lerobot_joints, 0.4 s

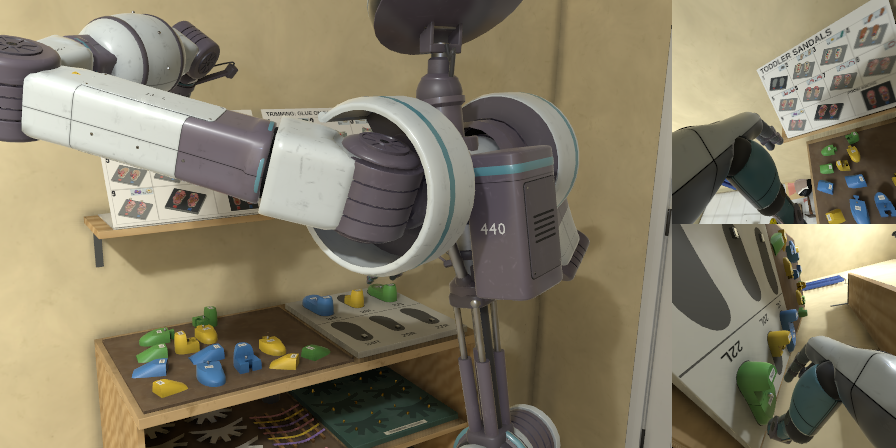R joints 13 56 5 73 100 -51 -118, 652 -707 79, 65 -25 -71, 36 93 0, 42, tips 22 15 153, 21 100 155, 8 54 84. L joints 118 41 -89 113 73 -86 73, 649 67 520, 0 0 -100, -100 0 0, 119, tips 22 14 152, 30 -130 154, 6 -130 154. Torso joints 558. Camera -486 877 688, 63 -75 -22, -77 -64 0
{"right_j1.pos": 12.9, "right_j2.pos": 55.9, "right_j3.pos": 5.0, "right_j4.pos": 73.3, "right_j5.pos": 100.3, "right_j6.pos": -51.3, "right_j7.pos": -118.5, "right_grip.pos": 35, "right_thumb_x.pos": 21.9, "right_thumb_y.pos": 14.9, "right_thumb_z.pos": 153.5, "right_index_x.pos": 21.3, "right_index_y.pos": 100.0, "right_index_z.pos": 154.8, "right_middle_x.pos": 8.4, "right_middle_y.pos": 53.8, "right_middle_z.pos": 84.2, "left_j1.pos": 118.4, "left_j2.pos": 40.9, "left_j3.pos": -88.6, "left_j4.pos": 113.2, "left_j5.pos": 73.5, "left_j6.pos": -85.9, "left_j7.pos": 72.7, "left_grip.pos": 100, "left_thumb_x.pos": 21.5, "left_thumb_y.pos": 13.6, "left_thumb_z.pos": 151.9, "left_index_x.pos": 29.9, "left_index_y.pos": -129.6, "left_index_z.pos": 153.6, "left_middle_x.pos": 5.8, "left_middle_y.pos": -130.2, "left_middle_z.pos": 154.5, "t1.pos": 558.0}

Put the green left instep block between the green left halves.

{"right_j1.pos": 5.6, "right_j2.pos": 62.4, "right_j3.pos": 2.1, "right_j4.pos": 88.4, "right_j5.pos": 89.7, "right_j6.pos": -42.6, "right_j7.pos": -87.4, "right_grip.pos": 44, "right_thumb_x.pos": 21.1, "right_thumb_y.pos": 8.6, "right_thumb_z.pos": 153.4, "right_index_x.pos": 21.2, "right_index_y.pos": 107.4, "right_index_z.pos": 154.8, "right_middle_x.pos": 8.4, "right_middle_y.pos": 54.4, "right_middle_z.pos": 92.1, "left_j1.pos": 118.3, "left_j2.pos": 40.9, "left_j3.pos": -88.6, "left_j4.pos": 113.0, "left_j5.pos": 73.4, "left_j6.pos": -85.8, "left_j7.pos": 72.6, "left_grip.pos": 100, "left_thumb_x.pos": 21.5, "left_thumb_y.pos": 13.6, "left_thumb_z.pos": 151.9, "left_index_x.pos": 29.9, "left_index_y.pos": -129.6, "left_index_z.pos": 153.6, "left_middle_x.pos": 5.8, "left_middle_y.pos": -130.2, "left_middle_z.pos": 154.5, "t1.pos": 558.0}
